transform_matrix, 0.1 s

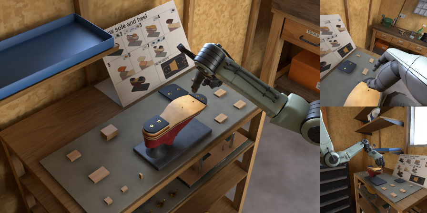R 587 -58 996, 37 -1 -93, -13 -99 -4, 20, tips 19 29 149, 20 84 150, 8 52 89, -13 48 80. Camera 98 874 1808, 43 -62 -66, -82 -58 1
matrix: 0.919 -0.130 0.373 0.587 -0.137 -0.991 -0.008 -0.058 0.370 -0.043 -0.928 0.996; gripper: 0.020; thumb: 0.019 0.029 0.149; index: 0.020 0.084 0.150; middle: 0.008 0.052 0.089; ring: -0.013 0.048 0.080

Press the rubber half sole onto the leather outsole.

matrix: 0.931 -0.026 0.365 0.601 -0.038 -0.999 0.026 -0.070 0.364 -0.038 -0.931 0.996; gripper: 0.034; thumb: 0.019 0.018 0.149; index: 0.019 0.095 0.150; middle: 0.008 0.052 0.088; ring: -0.013 0.049 0.079
